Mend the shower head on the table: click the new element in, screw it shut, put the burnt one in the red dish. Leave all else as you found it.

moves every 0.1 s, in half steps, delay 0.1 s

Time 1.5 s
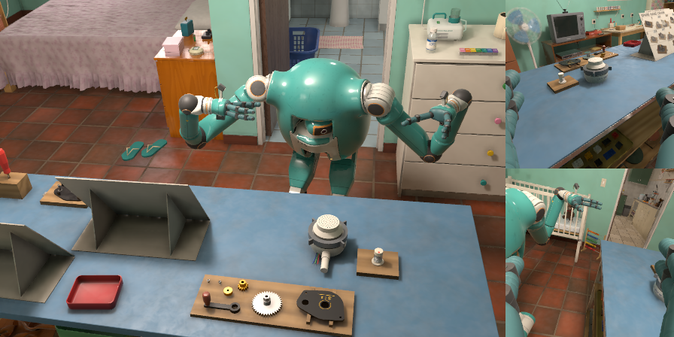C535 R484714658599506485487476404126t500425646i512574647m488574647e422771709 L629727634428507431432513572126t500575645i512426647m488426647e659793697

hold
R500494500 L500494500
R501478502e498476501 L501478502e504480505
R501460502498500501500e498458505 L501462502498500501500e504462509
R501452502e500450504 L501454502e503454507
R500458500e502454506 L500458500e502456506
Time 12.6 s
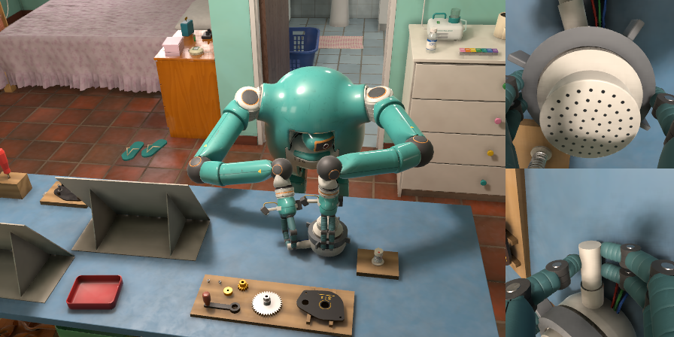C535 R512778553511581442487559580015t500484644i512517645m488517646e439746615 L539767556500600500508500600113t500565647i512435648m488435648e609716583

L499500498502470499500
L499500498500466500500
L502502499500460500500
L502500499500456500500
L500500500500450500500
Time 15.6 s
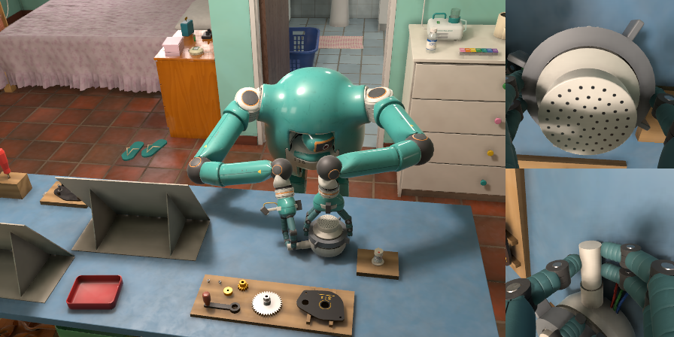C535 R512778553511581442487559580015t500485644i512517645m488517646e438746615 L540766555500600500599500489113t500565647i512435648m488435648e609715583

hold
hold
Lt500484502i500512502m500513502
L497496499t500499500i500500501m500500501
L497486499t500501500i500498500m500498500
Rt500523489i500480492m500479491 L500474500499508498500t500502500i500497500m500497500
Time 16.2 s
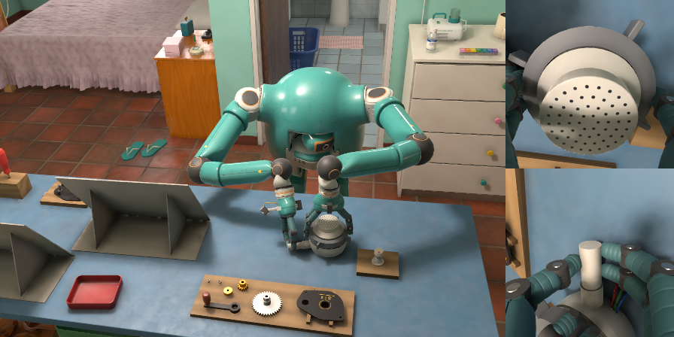C535 R512778553511581442487559580015t500485644i512517645m488517646e439746615 L540766555500600501600500495116t500567646i512434648m488433648e609715583

L500468500500528500500t500503501i500497500m500497500
L500472500500552500500t500504501i500495500m500496500
L500484500500580500500t500506500i500496500m500496500
L500494500500602500500t500504499i500497499m500497499
L500500500500612500500i500498499
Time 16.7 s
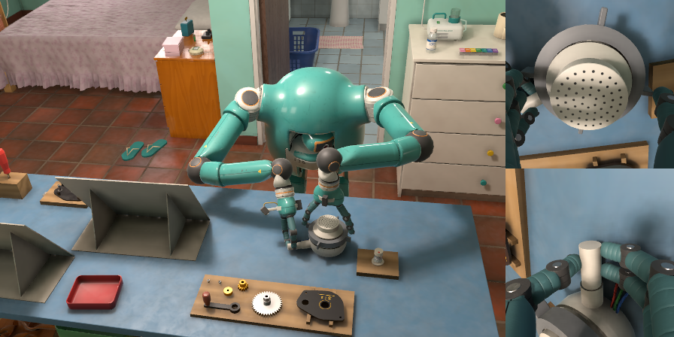C535 R512778553511581442487559580015t500484644i512517645m488517646e439746615 L540760555500600500587500451126t500574647i512428647m488428647e608712583

L500502500500614500500t500501499
L498502501500614500500e500496500
L498500501500614500500m500499500
L500498500500614500500
L500500500500614500500
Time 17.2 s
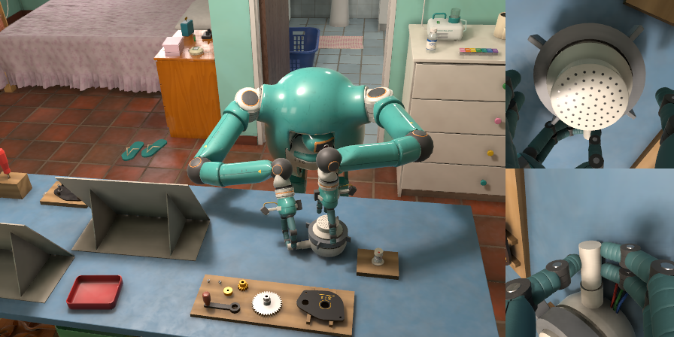C535 R512778553511581442487559580015t500484644i512517645m488517646e439747615 L539760555500600499511499401126t500575646i512426647m488426647e608712583

L498500501500614500500
L498500501500614500500
L500500500500614500500
L500500500500612500500
L500500500500612500500
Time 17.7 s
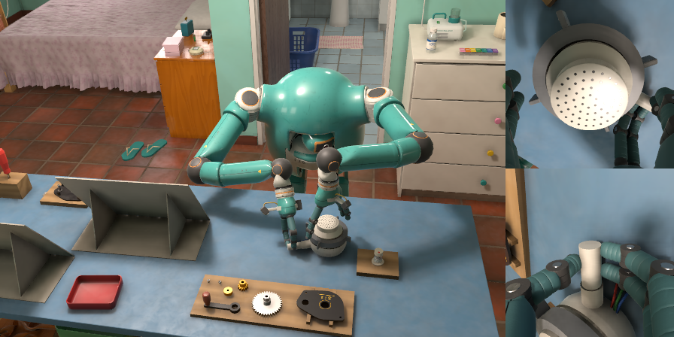C535 R512778553511581442487559580015t500484644i512517645m488517646e438747615 L539760555500600499419499441126t500575646i512426647m488426647e608713583

L500500500500614500500
L501500502500614500500
L501500502500614500500
L501500502500614500500
L500500500502614499500
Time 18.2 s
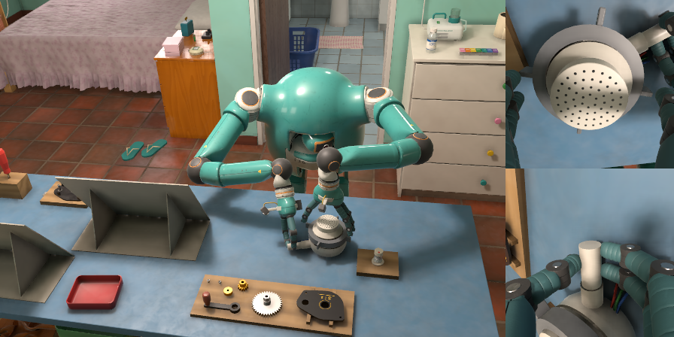C535 R512778553511581442487559580015t500484644i512517645m488517646e438747615 L539760555499600499413500549126t500575646i512426647m488426647e608714583

L500500500502614499500
L501502502501610502500
L501512502501594502500
L502520499500572500500
L500528500500544500500
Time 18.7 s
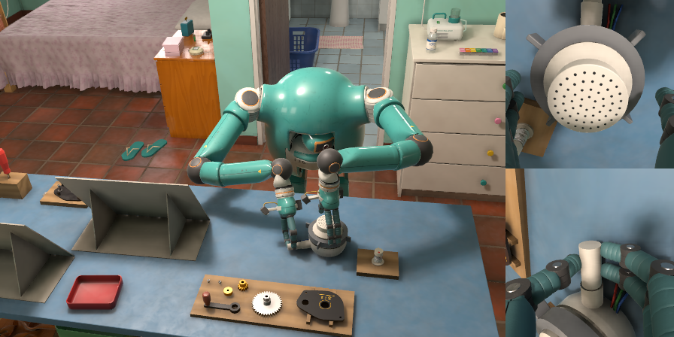C535 R512778553511581442487559580015t500484644i512517645m488517646e438747615 L539761556499600501490499599126t500575646i512426647m488426647e608715583

L500530500500522500500
L500522500
hold
hold
hold
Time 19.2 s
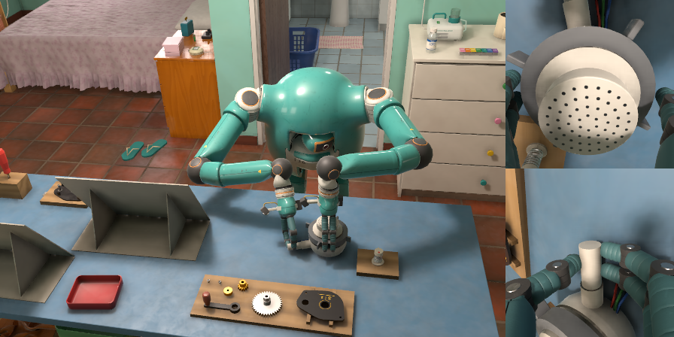C535 R512778553511581442487559580015t500484644i512517645m488517646e438747615 L539766556500600501505499600126t500575646i512426647m488426647e608718583

Lt500492500i500508500m500509500
Lt500493502i500503501m500503501
Lt500487504i500510503m500509503
Lt500498499i500503499m500503499
Lt500505498i500502499m500501499
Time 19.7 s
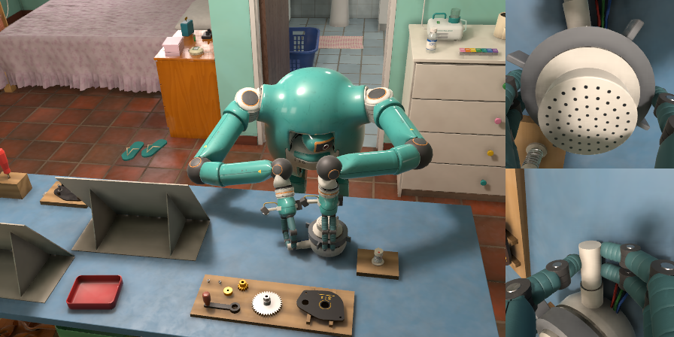C535 R512778553511581442487559580015t500484644i512517645m488517646e438747615 L539766556500600501505499600117t500566648i512433648m488432648e608718583

Lt500494501i500504501m500503501
Lt500480504i500514504m500513504
Lt500468504i500523505m500523505
L500500500500488500500i500523504m500523504
L500500500500466500500t500470502i500525503m500525503e503492501
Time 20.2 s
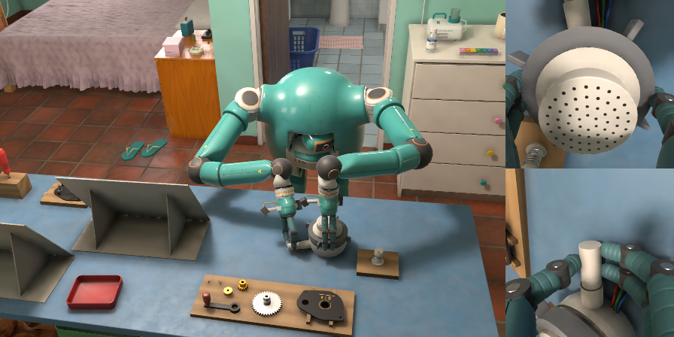C535 R512778553511581442487559580015t500484644i512517645m488517646e439747615 L539766556500600501504499600113t500565648i512435648m488434648e608718583

L502500499500440500500t500469501
L502500499500414500500
L500500500500398500500
R500500500 L500500500500394500500
L499500498500394500500
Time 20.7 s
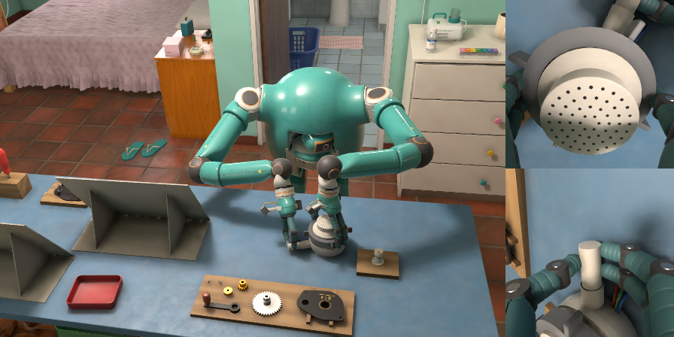C535 R512778553511581442487559580015t500484644i512517645m488517646e439746615 L539766556499600500439500579113t500565647i512436648m488435648e609717583

L499500498500394500500
L499500498500392500500
L500500500500392500500
L500498500500392500500
L500498500500392500500
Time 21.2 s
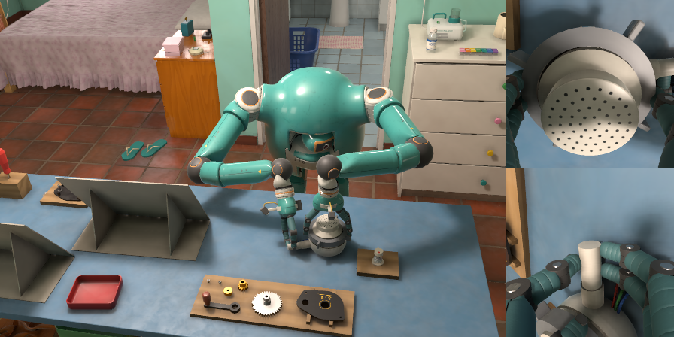C535 R512778553511581442487559580015t500484644i512517645m488517646e439746615 L539766555500600499400500493113t500565647i512435648m488435648e608717583

L499500498500392500500
L499500498500394500500
L499498498500394500500
L499498498500392500500
L499498498500392500500
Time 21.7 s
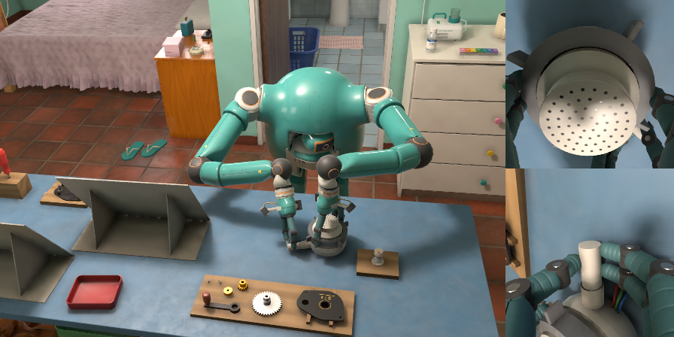C535 R512778553511581442487559580015t500484644i512517646m488517646e439746615 L540766555500600499451499413113t500564647i512435648m488434648e608718583

L500498500500394500500
L498498501500392500500e500492500
L497498499500392500500
L499498498500392500500
L500500500500394500500
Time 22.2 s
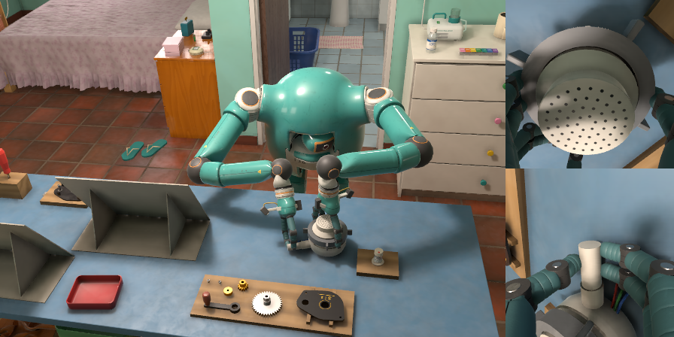C535 R511778553511581442487559580015t500484644i512517646m488517646e438747615 L540766555501600500545500411113t500564647i512435648m488434648e608717583

L498500501500394500500
L498498501499396498500
L497498499499408498500
L499500498500426500500
L500500500500452500500
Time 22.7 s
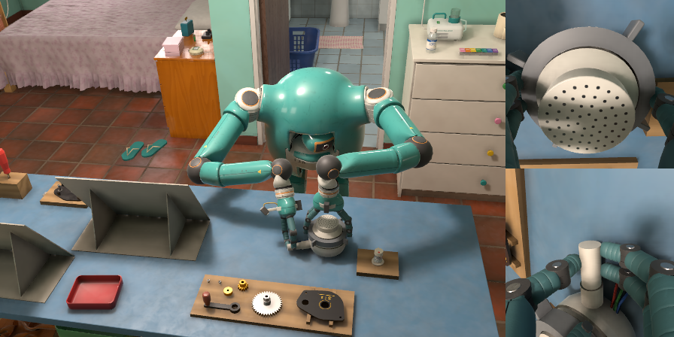C535 R511778553511581442487559580015t500484644i512517646m488517646e438747615 L540766555501600501598499480113t500565647i512435648m488434648e608717583

L500500500500478500500
hold
hold
L497498499t500477503i500518503m500518503
L497494499t500492501i500506501m500506501
L497484499499502498500t500501500i500499500m500499500
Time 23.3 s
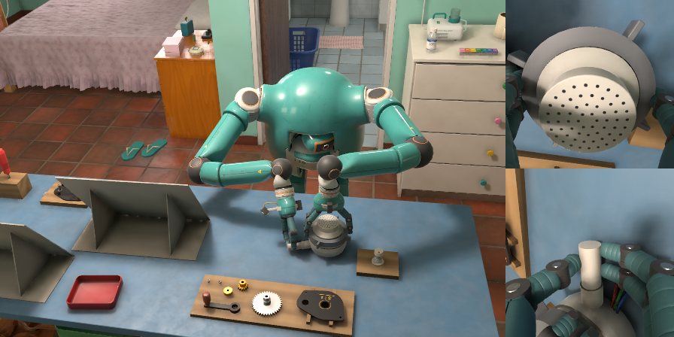C535 R512778553511581442487559580015t500484644i512517646m488517646e439747615 L540766555500600501600500496113t500565647i512435648m488435648e608717583

L500474500498508501500t500502500i500498500m500498500
L500468500498530501500t500502501i500497501m500497501
L500470500500554500500t500502501i500497501
Rt500522489i500480491 L498484501502578499500t500506500i500496500m500497500
L500496500500598500500t500506499i500496499m500497499
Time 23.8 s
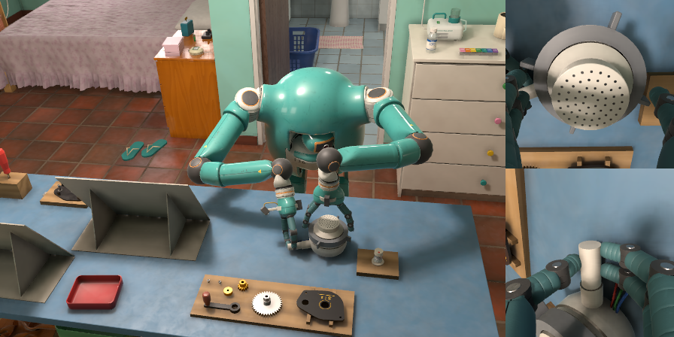C535 R512778553511581442487559580015t500484644i512517646m488517646e439747615 L540760555500600500597500475121t500569647i512431648m488430648e608714583

L500502500500606500500i500497498m500497498
L499500498500608500500m500497498
L499500498500608500500i500498499m500498499
L500500500500608500500
L500500500500608500500
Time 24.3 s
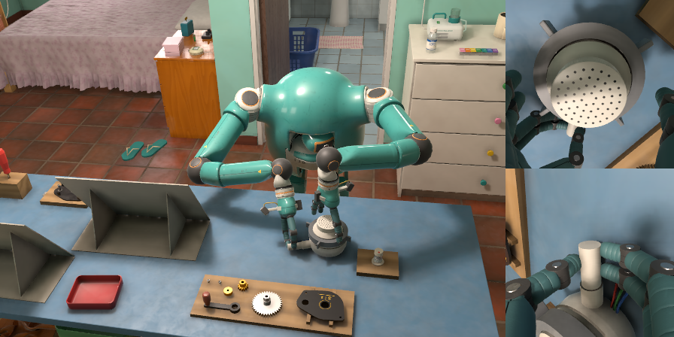C535 R512778553511581442487559580015t500484644i512517645m488517646e439747615 L539759555500600499526499403126t500575646i512426647m488427647e607714583

L500500500500610500500
L498500501500610500500
L498500501500608500500
L501500502500608500500
L501500502500608500500
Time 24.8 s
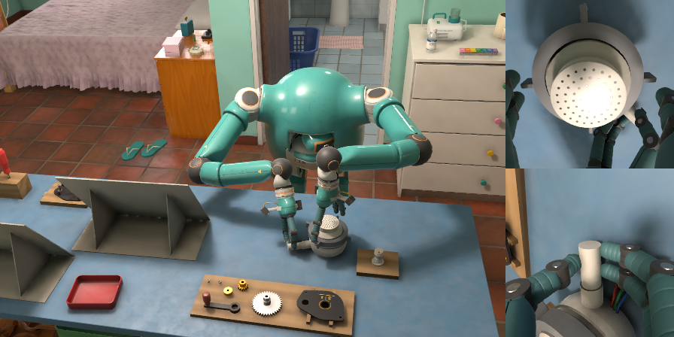C535 R512778553511581442487559580015t500484644i512517645m488517646e439747615 L539759555500600499433499426126t500575646i512426647m488426647e607715583

L500500500500610500500
L500500500500610500500
L500500500500608500500
L501500502500608500500
L501500502500608500500
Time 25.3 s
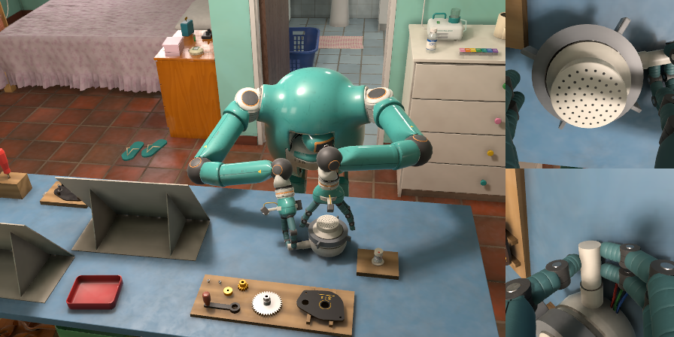C535 R512778553511581442487559580015t500484644i512517645m488517646e439747615 L539759555499600499400499507126t500575646i512426647m488426647e608715583

L500502500502606499500
L500510500502592499500
L501522502501572502500
L501530502501544502500
L502530499500522500500
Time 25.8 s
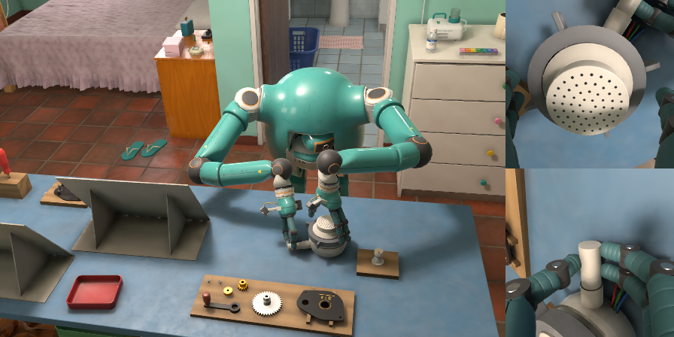C535 R512778553511581442487559580015t500484644i512517645m488517646e439747615 L539762556499600500445499583126t500575646i512426647m488426647e608717583

L500520500
hold
hold
hold
Lt500492500i500509500m500508500
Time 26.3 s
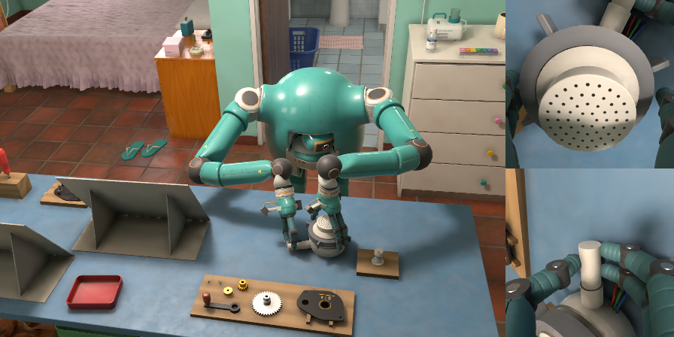C535 R512778553511581442487559580015t500484644i512517645m488517646e439747615 L539766556499600500450499586126t500575646i512426647m488426647e608719583

Lt500493501i500503501m500503501
Lt500487504i500509503m500509503
Lt500498499i500499499m500504499
Lt500501498i500497499m500500499
Lt500493502i500506502m500505502
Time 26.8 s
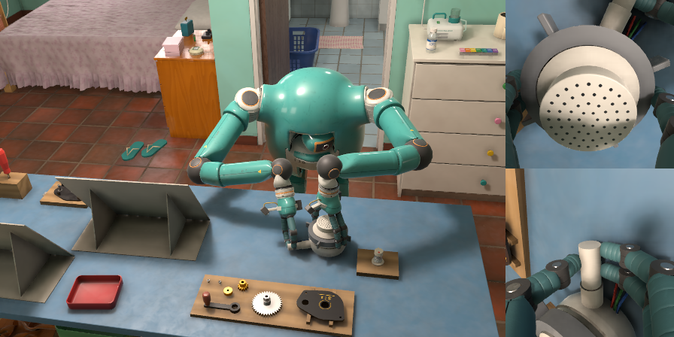C535 R512778553511581442487559580015t500484644i512517645m488517646e439747615 L539766556499600501449499586118t500567647i512432648m488433647e608719583

Lt500479504i500517504m500515504
Lt500469504i500525505m500524505
L500500500500488500500m500524504
L500500500500466500500t500470501i500524503m500525503e500492500
L499500498500438500500
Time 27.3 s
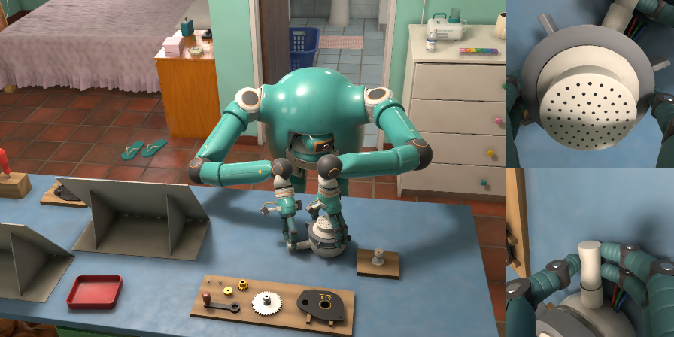C535 R512778553511581442487559580015t500484644i512516645m488517646e439747615 L539766556499600501444499583113t500564648i512434649m488434648e608719583

L499500498500412500500
L499500498500396500500m500523503
L499500498499392498500
L499500498499390498500
L500498500498390501500
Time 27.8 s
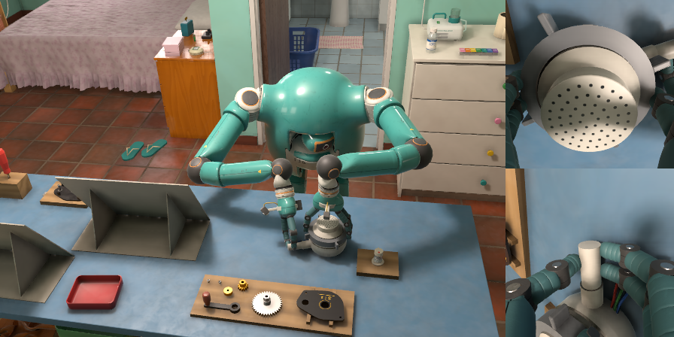C535 R512778553511581442487559580015t500484644i512516645m488517646e439746615 L539766555500600500401500512113t500564647i512434648m488434648e608718583

L500498500498390501500
L500500500499390498500
L500500500501390497500
L500498500500390500500
L499500498500390500500
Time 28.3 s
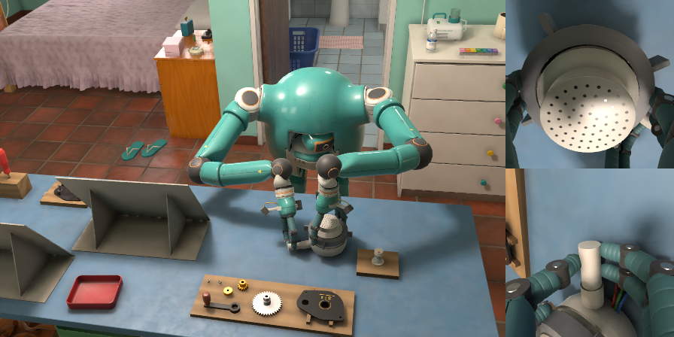C535 R512778553511581442487559580015t500484644i512516645m488517646e439746615 L539765555500600499437499422113t500564647i512434648m488434648e608719583

L501500497500390500500
L500498500500390500500
L500500500500388500500
L500498500502388499500
L500498500502390499500
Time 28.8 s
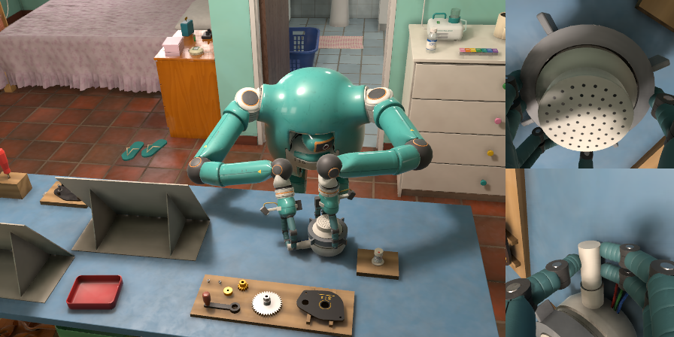C535 R512778553511581442487559580015t500484644i512516645m488517646e438746615 L540765555500600499533499406113t500564647i512434648m488434648e608719583

L498498501500392500500
L498498501500394500500
L498498501500406500500
L498498501500426500500
L498500501500452500500
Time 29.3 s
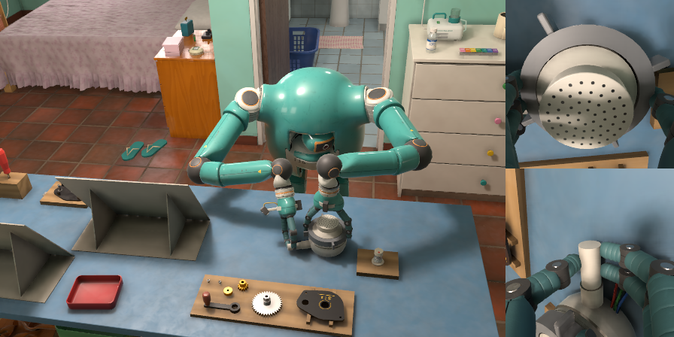C535 R512778553511581442487559580015t500484644i512516645m488517646e438746615 L540765555501600500595499470113t500564647i512434648m488434648e608719583

L498500501500478500500
Rt500522490m500479490
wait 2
L498498501t500485502i500512502m500512502
L498494501t500499500i500500501m500500501
L498482501t500501500i500498500m500498500
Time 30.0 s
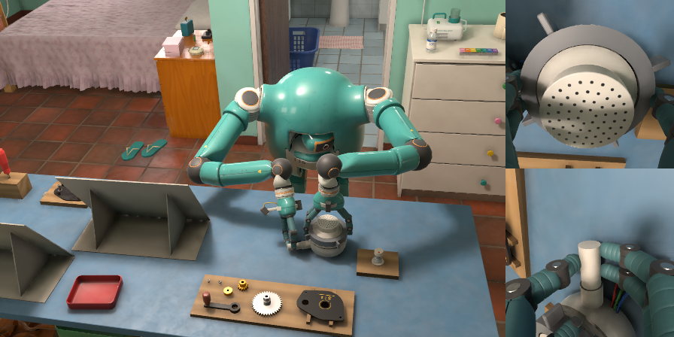C535 R512778553511581442487559580015t500484644i512516645m488517645e439746615 L540765555501600500599499485113t500564647i512434648m488434648e608719583

L500472500t500502500i500498500m500498500
L500466500t500503500i500499500m500498500e498474501
L500468500t500502501e498468501
L501480502t500503500i500499500e498478501
Lt500503500e500492500
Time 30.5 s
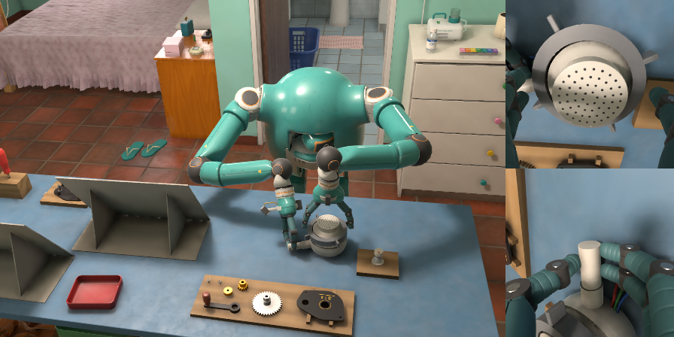C535 R512778553511581442487559580015t500484644i512516645m488517645e439746615 L540758555500600500599500484121t500569646i512431648m488430648e607714583

Lt500503499i500499499m500499499
Li500499499
Li500498499
Lm500499500
L500502500500522500500t500492500i500507500m500508500
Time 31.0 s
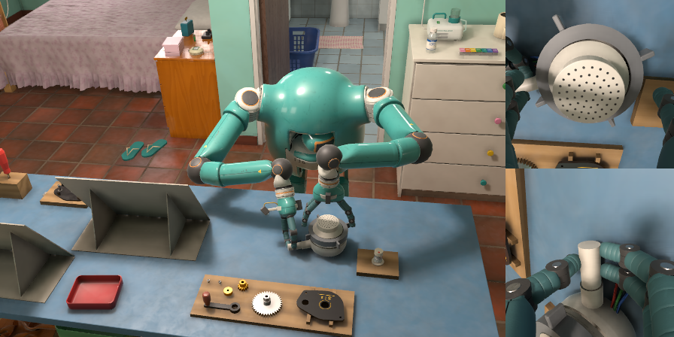C535 R512778553511581442487559580015t500484644i512516645m488517645e439746615 L540757555501600500599499484126t500572646i512429647m488429647e607713583

L498504501501560502500t500488500i500511500m500512500
L498504501503594501500t500489500i500511500m500511500
L500502500502612499500t500492499i500510499m500510499
L500502500500618500500t500495499i500510499m500511499
L500500500501620502500t500496500i500511500m500511500
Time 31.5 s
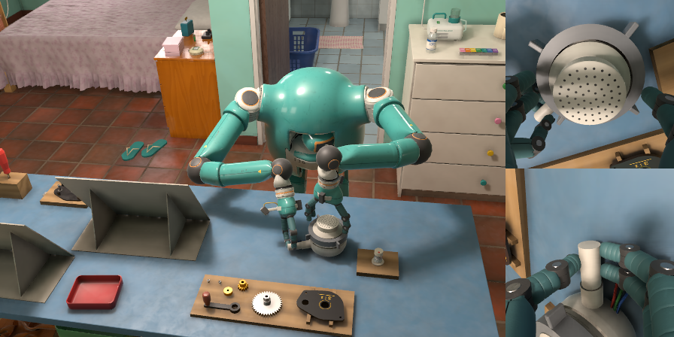C535 R512778553511581442487559580015t500484644i512516645m488517645e439746615 L539758555501600501572500431100t500559646i512442647m488442647e607714583

L500500500500618500500t500494500i500505500m500505500
L500500500500614500500t500492500i500505500m500505500
L500500500500586500500t500491500i500504500
L500500500500542500500t500497500i500507500m500507500
Lt500501500i500502500m500501500
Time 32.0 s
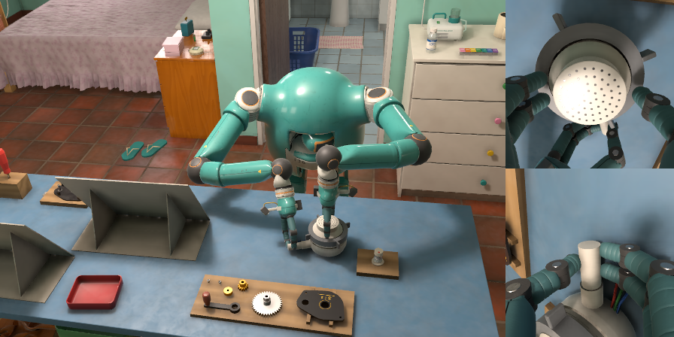C535 R512778553511581442487559580015t500484644i512516645m488517645e439746615 L539758555501600500486500401082t500551646i512452647m488453646e607714583

Lt500501500i500501500m500501500
Lt500489500i500508500m500507500
Lt500493500i500508500m500505500
L500500500501500502500t500489500i500505500m500505500
Lt500496500i500505500m500505500
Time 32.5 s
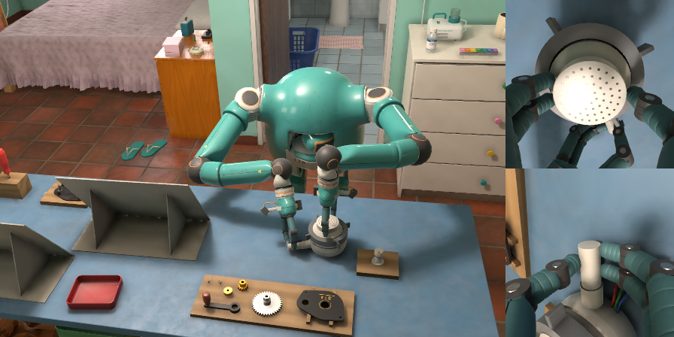C535 R512778553511581442487559580015t500484644i512516645m488517645e439746615 L539758555501600500476500403065t500543646i512461647m488460646e607714583

Lt500501500i500500499m500505500
L500496500t500494499i500506500
L500492500t500481496i500514498m500512498
L500488500t500470492i500522496m500520496
L500488500t500469492i500523495m500522495
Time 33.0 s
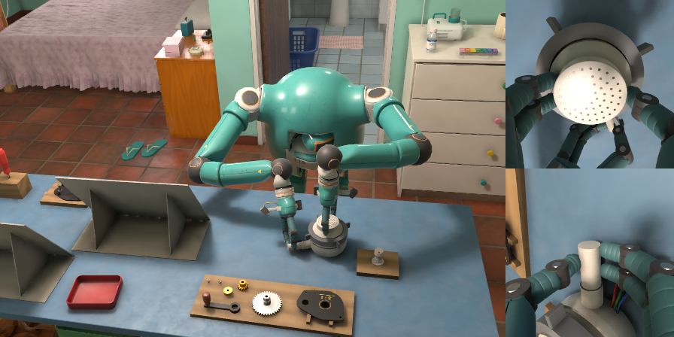C535 R512778553511581442487559580015t500484644i512516645m488517645e439746615 L539757555500600500476500403061t500540645i512462646m488462647e607714583

L500488500t500469492i500526495m500524495
L500484500e501478502
L500472500e502464504
L500456500i500526494e500460504
L501450502e495460504
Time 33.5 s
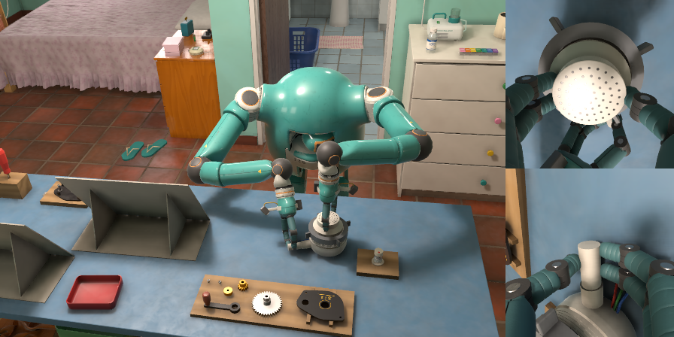C535 R512778553511581442487559580015t500484644i512516645m488517645e439746615 L539754555500600500476500403059t500539645i512462647m488463646e607710583

L500444500e496454506
L517436510500520500500e512446512
L547430532500554500500e546444521
L572436550500584500500e577446532
L585462561502600499500e589466535
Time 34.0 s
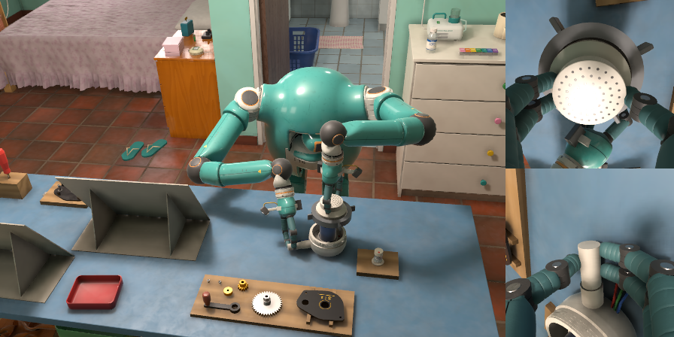C535 R512778553511581442487559580015t500484644i512516645m488517645e439746615 L544737558500600500458500409059t500539645i512462647m488463646e611697586

L585498561503604501500e596496535
L583542560503602501500
L578572554502594499500
L569590549500582500500
L558600543500572500500
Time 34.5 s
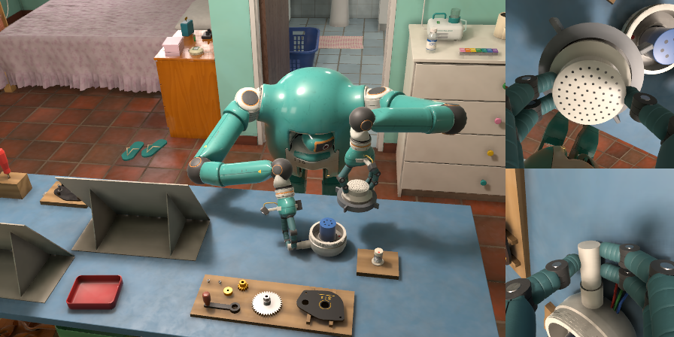C535 R512778553511581442487559580015t500484644i512516645m488517645e438746615 L566741574500600500403500477059t500539645i512462647m488463646e636698596

L551604537502562499500
L535594526503544501500
L516568513501522502500
L503544503500506500500
L500530500
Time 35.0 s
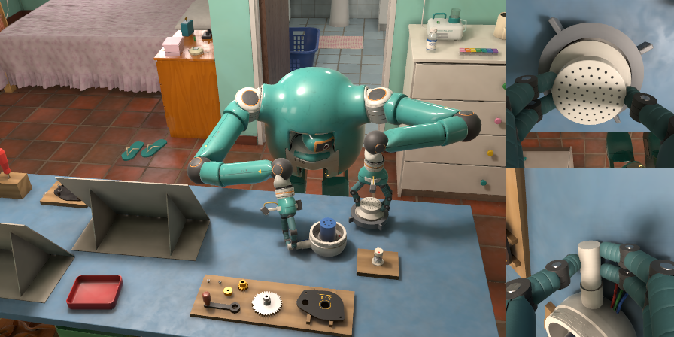C535 R512778553511581442487559580015t500484644i512516645m488517645e439746615 L577765582500600500403500524059t500539645i512462647m488463646e649708603

L500520500
L500514500
L500508500
L500504500
hold
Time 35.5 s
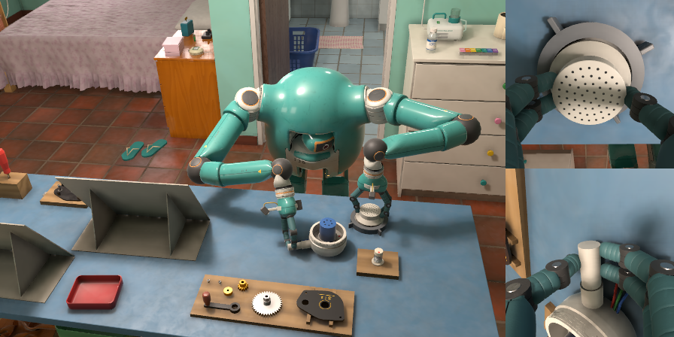C535 R512778553511581442487559580015t500484644i512516645m488517645e439746615 L577771582500600500403500525059t500539645i512462647m488463646e649711602

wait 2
L500500500t500484497i500513498m500512498
Lt500501500i500501500m500501500
Lt500501500i500499500m500499500
L500498500t500502500i500497500m500497500
L500488500t500502500i500496500m500496500
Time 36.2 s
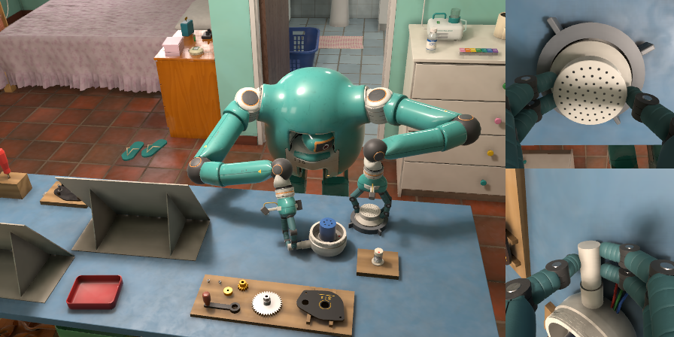C535 R512778553511581442487559580015t500484644i512516645m488517645e439746615 L577771582500600500403500524062t500541645i512462647m488462646e649711602

L500474500t500507500i500492500m500492500
L500462500t500515500i500485500m500485500
L491454500498500501500t500515500i500485500m500484500
L456450499483506507500
L416454497468510516500
